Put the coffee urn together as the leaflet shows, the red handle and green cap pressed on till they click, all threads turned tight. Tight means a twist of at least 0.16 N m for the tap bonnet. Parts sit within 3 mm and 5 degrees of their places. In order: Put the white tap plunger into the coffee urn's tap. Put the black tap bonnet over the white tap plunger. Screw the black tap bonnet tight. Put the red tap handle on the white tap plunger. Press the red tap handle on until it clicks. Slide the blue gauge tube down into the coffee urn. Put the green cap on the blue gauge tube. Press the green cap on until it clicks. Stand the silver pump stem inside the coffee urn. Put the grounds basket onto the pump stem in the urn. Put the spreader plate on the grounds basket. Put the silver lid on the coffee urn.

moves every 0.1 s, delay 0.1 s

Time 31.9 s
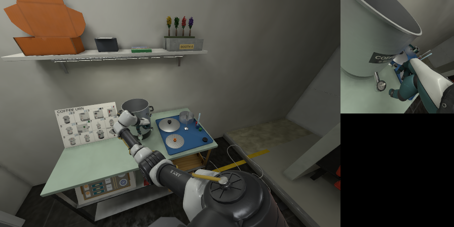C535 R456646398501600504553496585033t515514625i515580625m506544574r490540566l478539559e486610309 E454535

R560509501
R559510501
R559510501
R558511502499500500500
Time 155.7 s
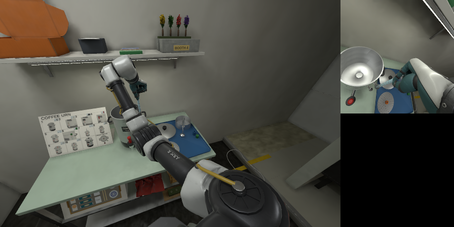C535 R454579397500600500512500599000t515540624i517551625m506544569r490541561l479540555e480585322 E454535

R499515498i501495498
R499520498
R499523499499500499500i500495498
R499524500
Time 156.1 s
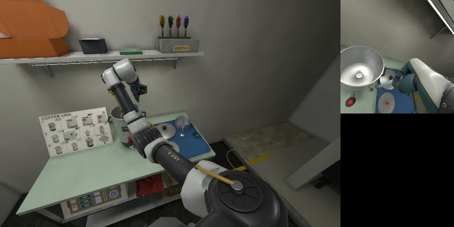C535 R454582398499600501512499599000t515538625i518549625m506544569r490541561l479540555e480588322 E454535

R500522499
R500517498
hold
hold
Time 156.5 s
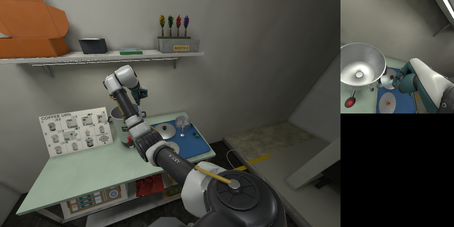C535 R454588398499600501512499599000t515538625i517549625m506544569r490541561l479540555e482592321 E454535

hold
R499513499
R499522499
R500528499
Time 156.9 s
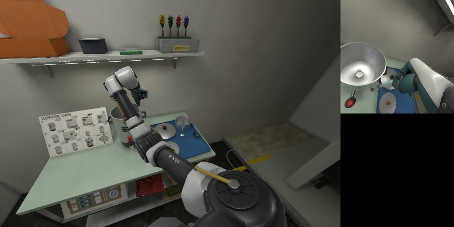C535 R454590398499600501513499599000t515538625i517549625m506544569r490541561l479540555e482592321 E454535

R500529499
R500529499
R499529498
R499529498
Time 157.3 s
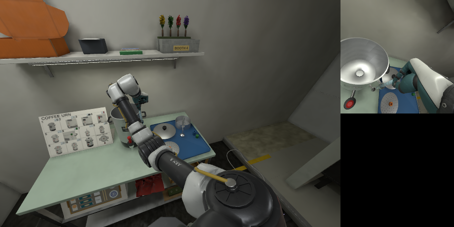C535 R454597399499600501513499599000t515538625i517549625m506544569r490541561l479540555e484597319 E454535

R499529498
R500529499
R500528498
R500522498
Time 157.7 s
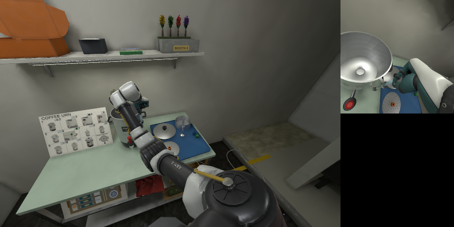C535 R454606399499600501513499599000t515538625i517549625m506544569r490541561l479540555e486602318 E454535

hold
hold
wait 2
R499508498
R499510498
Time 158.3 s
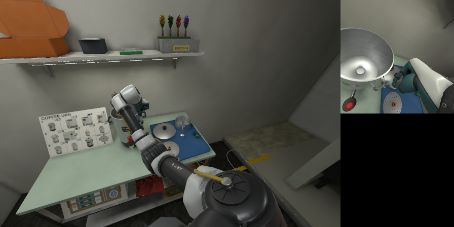C535 R454609399499600501513499599000t515538625i517549625m506544569r490541561l479540555e487604317 E454535

R499512497
R500513497
R500513497
R500513498
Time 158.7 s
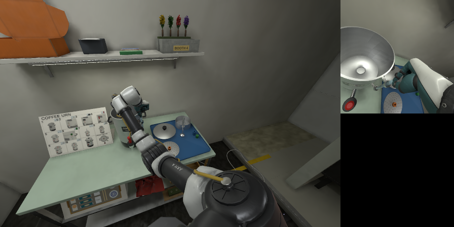C535 R454611399499600501512499599000t515538625i517549625m506544569r490541561l479540555e487605316 E454535

R499513498
R499513497
R500513497
R500513497
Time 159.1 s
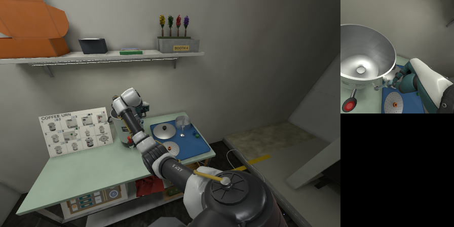C535 R454614399499600501513499599000t515538625i517549625m506544569r490541561l479540555e488606316 E454535

R500513498
R499513498
R499513497
R500512497
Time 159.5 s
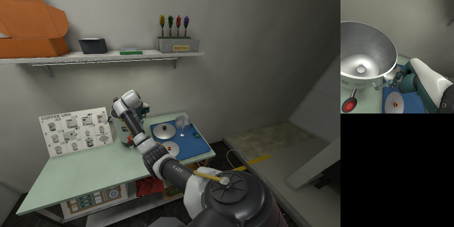C535 R454616399499600501513499599000t515538625i517549625m506544569r490541561l479540555e488607315 E454535

R500499499500500500500t501507498
R500499499499500499500
hold
Ri501497499
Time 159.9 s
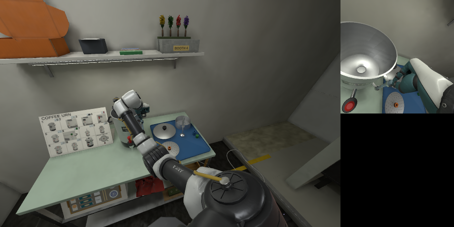C535 R454616399499600502513498599000t515538625i517549625m506544569r490541561l479540555e488607315 E454535

hold
hold
R504496498
R511494498499500500500t500502499i499501500m500500501r500500501
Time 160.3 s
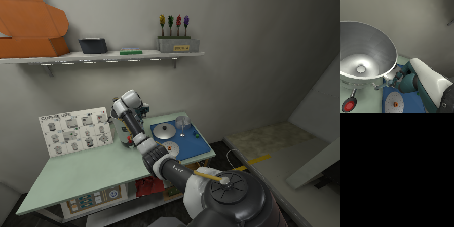C535 R454616399500600501513499599000t515539624i517550625m506544569r490541561l479540555e488607315 E454535

R526501499t500492500i498512501m500500503r500500502l500500502
R539512500500501500500t500483500i498520500m500500505l500500503
R550523501500502500500t501483500i499520500r500500502l500500502
R554526502500503500500t500489500i499512500r500500502l500500502
